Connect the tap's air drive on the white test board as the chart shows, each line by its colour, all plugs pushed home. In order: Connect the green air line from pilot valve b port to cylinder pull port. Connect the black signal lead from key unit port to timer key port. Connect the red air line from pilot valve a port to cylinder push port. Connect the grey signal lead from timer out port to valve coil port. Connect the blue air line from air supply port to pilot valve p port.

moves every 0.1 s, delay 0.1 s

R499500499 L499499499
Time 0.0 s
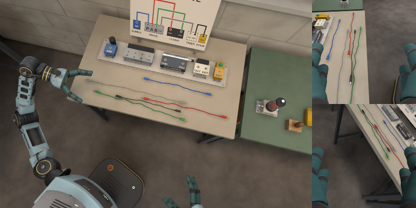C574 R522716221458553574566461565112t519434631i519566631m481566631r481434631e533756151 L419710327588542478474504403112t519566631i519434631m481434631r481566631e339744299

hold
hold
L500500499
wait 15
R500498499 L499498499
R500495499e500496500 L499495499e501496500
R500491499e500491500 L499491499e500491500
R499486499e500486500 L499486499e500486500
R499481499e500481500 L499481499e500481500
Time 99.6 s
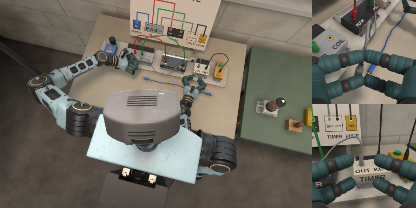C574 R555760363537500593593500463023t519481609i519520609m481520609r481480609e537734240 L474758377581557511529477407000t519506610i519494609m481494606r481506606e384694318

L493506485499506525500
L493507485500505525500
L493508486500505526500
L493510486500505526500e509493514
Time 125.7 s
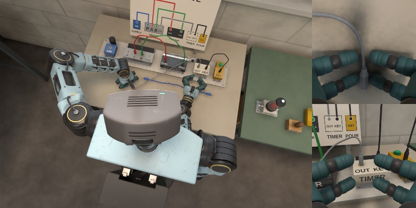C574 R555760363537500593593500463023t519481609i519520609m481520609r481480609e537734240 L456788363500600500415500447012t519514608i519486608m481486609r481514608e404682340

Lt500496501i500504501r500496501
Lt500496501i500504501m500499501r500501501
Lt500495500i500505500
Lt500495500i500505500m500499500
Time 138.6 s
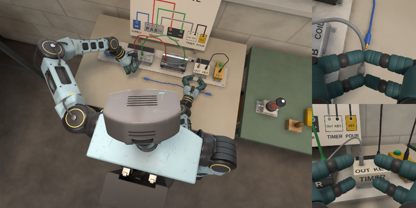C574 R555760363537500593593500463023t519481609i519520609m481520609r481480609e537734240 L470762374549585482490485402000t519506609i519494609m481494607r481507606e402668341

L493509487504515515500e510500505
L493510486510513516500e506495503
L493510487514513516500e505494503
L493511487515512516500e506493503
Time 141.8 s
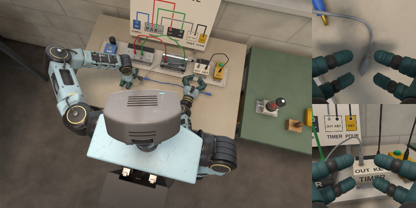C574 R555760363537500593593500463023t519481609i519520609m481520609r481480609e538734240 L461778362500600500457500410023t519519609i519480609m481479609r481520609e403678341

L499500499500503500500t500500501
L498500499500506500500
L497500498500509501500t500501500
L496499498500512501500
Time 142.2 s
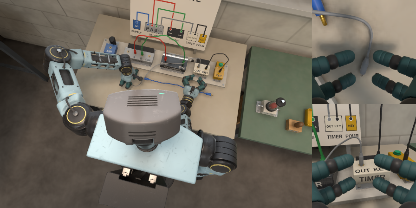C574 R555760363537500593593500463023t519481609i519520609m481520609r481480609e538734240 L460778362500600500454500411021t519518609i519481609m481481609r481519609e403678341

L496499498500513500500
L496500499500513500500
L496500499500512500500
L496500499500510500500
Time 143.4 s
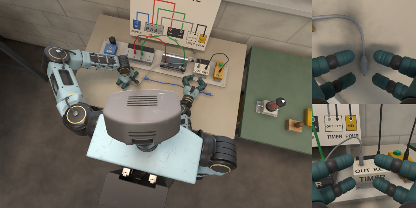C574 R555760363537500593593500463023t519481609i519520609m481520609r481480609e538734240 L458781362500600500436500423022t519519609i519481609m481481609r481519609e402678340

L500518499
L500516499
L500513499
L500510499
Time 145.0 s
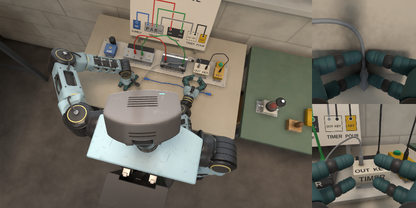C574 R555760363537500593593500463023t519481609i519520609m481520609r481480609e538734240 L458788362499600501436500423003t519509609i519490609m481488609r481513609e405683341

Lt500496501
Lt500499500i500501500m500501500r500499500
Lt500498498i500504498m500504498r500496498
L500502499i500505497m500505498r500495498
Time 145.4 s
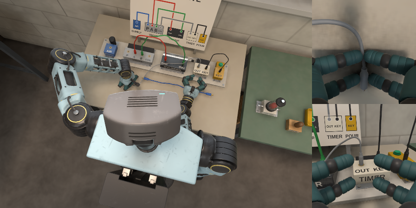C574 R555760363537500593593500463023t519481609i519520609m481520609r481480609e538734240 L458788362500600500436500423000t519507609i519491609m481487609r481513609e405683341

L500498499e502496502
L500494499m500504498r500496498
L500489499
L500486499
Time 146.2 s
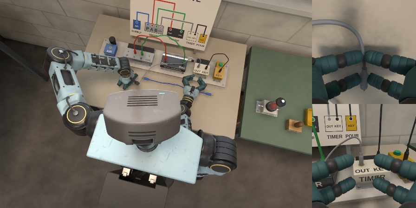C574 R555760363537500593593500463023t519481609i519520609m481520609r481480609e538734240 L458782362499600501436500423000t519508609i519491609m481489609r481512609e403679341

hold
hold
hold
L503491500501499499500
L507482502502497499500
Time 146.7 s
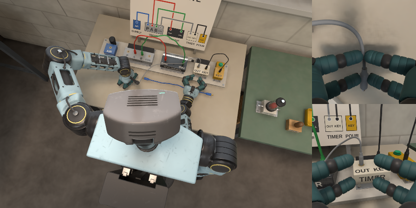C574 R555760363537500593593500463023t519481609i519520609m481520609r481480609e538734240 L458781362499600500436500423000t519508609i519491609m481489609r481512609e403678340

L516475508503494498500
L526474514505492497500
L539478521506489496500
L548483527507487495500e530497515
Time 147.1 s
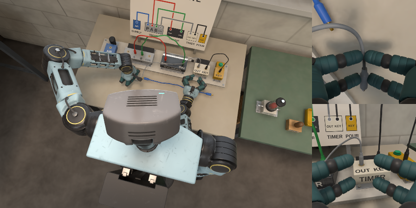C574 R555760363537500593593500463023t519481609i519520609m481520609r481480609e538734240 L463774365502600504442505419000t519508609i519491609m481489609r481512609e403676341

L554489532508486494500
L555493535509485494500
L552498536510484494500
L546501536510483494500
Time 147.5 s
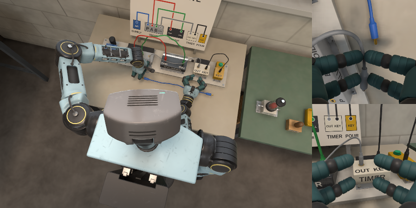C574 R555760363537500593593500463023t519481609i519520609m481520609r481480609e538734240 L480771376506599513456514412000t519508609i519491609m481489609r481512609e413676346

L536504534510484494500
L527507530509486494500
L517509525507490495500
L510511519505493497500
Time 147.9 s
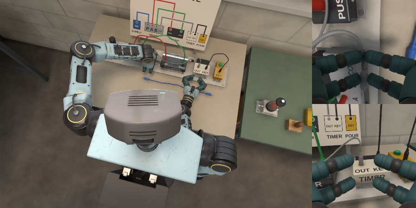C574 R555760363537500593593500463023t519481609i519520609m481520609r481480609e538734239 L492772387508597524473525407000t519508609i519491609m481489609r481512609e425681348

L505510512
L502510506502499499500
L501507502t500500499i500502498m500502498r500498498
Lt500504500i500497500m500499500r500501500e503500500
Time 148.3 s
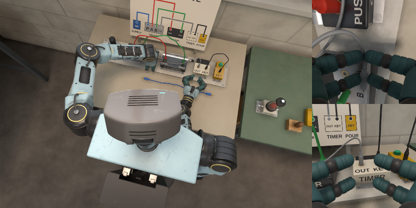C574 R555760363537500593593500463023t519481609i519520609m481520609r481480609e538734239 L494776391509596527477528407000t519508609i519491609m481489609r481512609e429684348

L499503499501500500500t500507500i500494500m500496500r500503500
Lt500507500i500493500
L500502499i500495500m500497500r500502500
Li500498500
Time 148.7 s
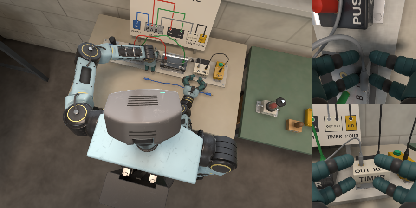C574 R555760363537500593593500463023t519481609i519520609m481520609r481480609e538734240 L494777392509596528477529407012t519515609i519486609m481486609r481514609e430684348

hold
hold
Lt500495500i500505500m500505500r500495500
hold
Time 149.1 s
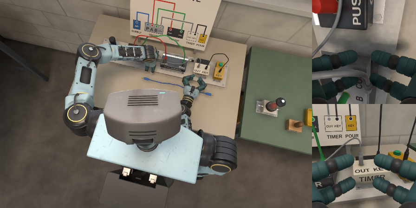C574 R555760363537500593593500463023t519481609i519520609m481520609r481480609e538734240 L494777392509596528477529407015t519516609i519485609m481485609r481515609e430684348

Li500505500r500495500
Lt500495500i500505500m500505500r500495500
Li500505500m500505500r500495500
Lt500495500i500505500r500495500
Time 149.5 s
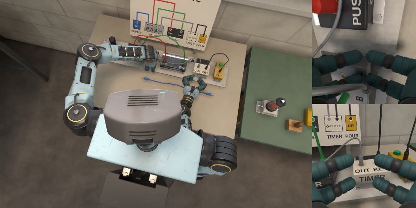C574 R555760363537500593593500463023t519481609i519520609m481520609r481480609e538734240 L494777392509596528477529407002t519509609i519491609m481490609r481509609e430684348

Lt500495500i500505500m500505500r500495500
Lt500495500i500505500r500500499
Lt500495500i500505500m500505501
Lt500494499i500506499m500505500r500501499
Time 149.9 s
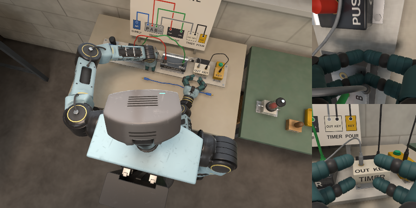C574 R555760363537500593593500463023t519481609i519520609m481520609r481480609e538734240 L494777391509596528477529407000t519505610i519494611m481494609r481508610e430684348

Lm500505500
Lt500497497i500504496m500501499r500498499
Lt500496496i500507494m500503498r500495497
Lt500495495i500508493m500504497r500494496
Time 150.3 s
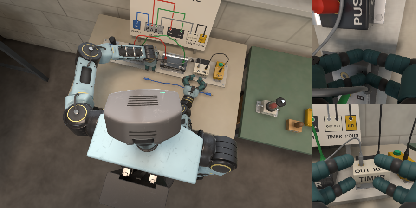C574 R555760363537500593593500463023t519481609i519520609m481520609r481480609e538734240 L494777392509596528477529407000t519505611i519493612m481496609r481509610e430684348

Li500508494
Lr500495497
hold
hold
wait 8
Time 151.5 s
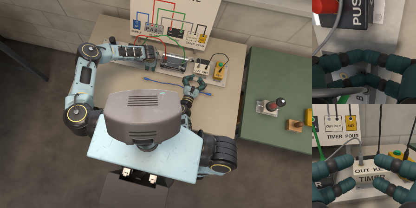C574 R555760363537500593593500463023t519481609i519520609m481520609r481480609e538734240 L494777392509596528477529407000t519504610i519494611m481496608r481508609e430684348

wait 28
L498496494
L496492489
L493489482499499500500
L488489475497497500500
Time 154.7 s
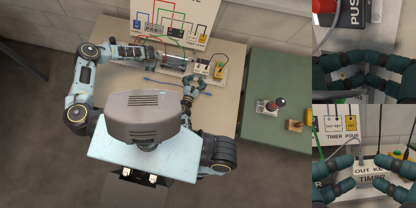C574 R555760363537500593593500463023t519481609i519520609m481520609r481480609e538734240 L493776390509596528477529407000t519504610i519494611m481496609r481508609e429683348

L483493469493493501500
L477497465489490502500
L471501466486488503500e479496496
L466505468485487503500e478497495
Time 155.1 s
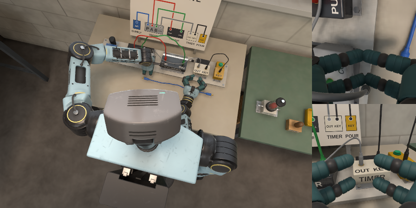C574 R555760363537500593593500463023t519481609i519520609m481520609r481480609e538734240 L488774382507597523482524404000t519504610i519494611m481496609r481508609e422681347

L462508472486488503500e477498494
L459510475487489503500
L457511480489491502500
L456513484491492502500
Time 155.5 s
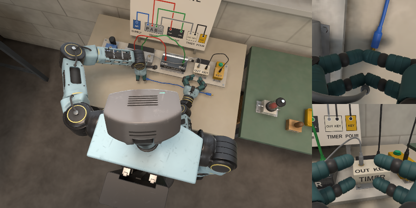C574 R555760363537500593593500463023t519481609i519520609m481520609r481480609e538734240 L477776372503600509495509401000t519504610i519494611m481496609r481508609e414681345

L458514489494495501500
L461514493496497501500
L467512496
L474509498
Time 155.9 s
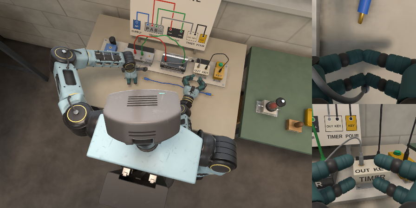C574 R555760363537500593593500463023t519481609i519520609m481520609r481480609e538734239 L463780368501600501502501400000t519504610i519494611m481496609r481508609e405682341

L483506499
hold
hold
hold
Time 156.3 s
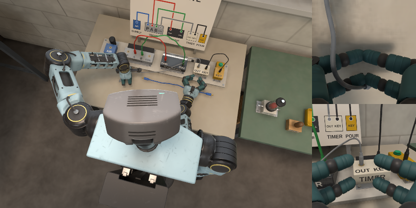C574 R555760363537500593593500463023t519481609i519520609m481520609r481480609e538734240 L456783368501600500502500400000t519504610i519494611m481496609r481508609e401682339

hold
L501502499t500496497i500507495m500503498r500496498
L501505500t500500497i500503496m500500499r500499498
L501508500500499501500t500509499i500491498m500489501r500508500
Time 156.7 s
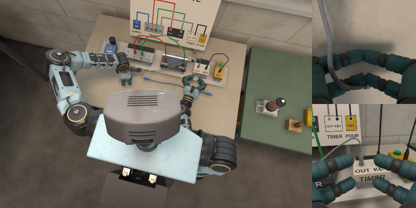C574 R555760363537500593593500463023t519481609i519520609m481520609r481480609e538734240 L456783368501600500502500400000t519504611i519494611m481496609r481508609e401682339

L501509500t500505499i500496498m500494500r500502500
Lt500515500i500485499m500484500r500513500
L501503499t500521506i500479506m500478506r500520506
Lt500522509i500476510m500476510r500524510
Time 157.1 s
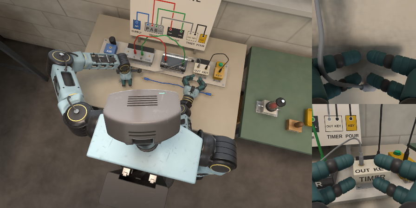C574 R555760363537500593593500463023t519481609i519520609m481520609r481480609e538734240 L456786368500600500503500400009t519513609i519487609m481487609r481513609e403684340

L501500499t500516507
Lt500509504
hold
Li500496501m500497501r500504501
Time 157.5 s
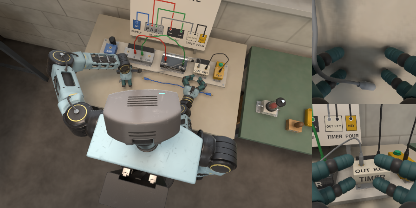C574 R555760363537500593593500463023t519481609i519520609m481520609r481480609e538734240 L456786368500600500503500400053t519535618i519466618m481466618r481534618e403684340

L500500499i500496501m500497501
L500495499r500504501e500496501
L499490499t500492494i500506494m500506494r500494494e497492500
L493485499r500492494
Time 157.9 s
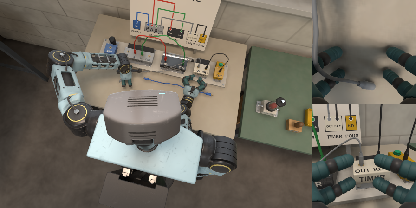C574 R555760363537500593593500463023t519481609i519520609m481520609r481480609e538734240 L456786368500600500503500400057t519537619i519463619m481463619r481537619e403684340

L487483499t500490492i500510491m500510491r500489491
L481483498t500498499i500503499m500503499r500497499
L480485498t500497499i500506498m500506498r500494498
L485489499t500500499i500501500m500501500r500499500
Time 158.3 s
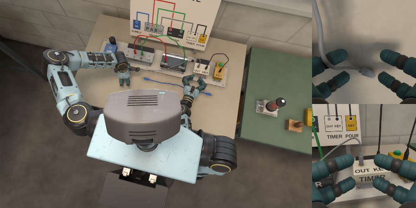C574 R555760363537500593593500463023t519481609i519520609m481520609r481480609e538734240 L453781368500600500503500400038t519527611i519472612m481472612r481528612e399680338

Lt500497498i500504498m500504498r500496498
Lt500499498i500500498m500500498r500500498
Lt500499500i500501499m500501499r500499499
Lt500498499i500503498m500503498r500497498
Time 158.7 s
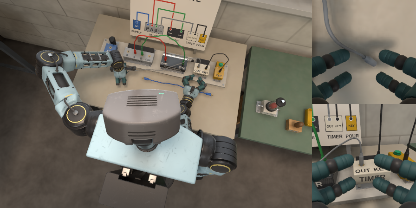C574 R555760363537500593593500463023t519481609i519520609m481520609r481480609e538734240 L449778368500600500503500400034t519525610i519475611m481475611r481525611e396679336

Lt500497499i500502498m500502498r500498498
hold
Lt500499499i500501499m500501499r500499499
Lt500498498i500504498m500504498r500496498
